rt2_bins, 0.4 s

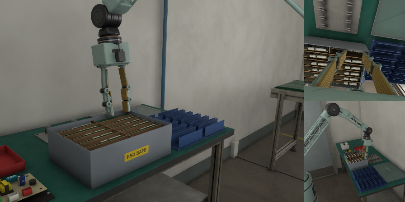R 811 144 886, -18 -1 -98, 2 -100 1, 66. Base. Camera 23 759 1160, 68 -69 -24, -71 -71 2

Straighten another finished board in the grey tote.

0 128 128 118 128 128 128 159 128 128 128
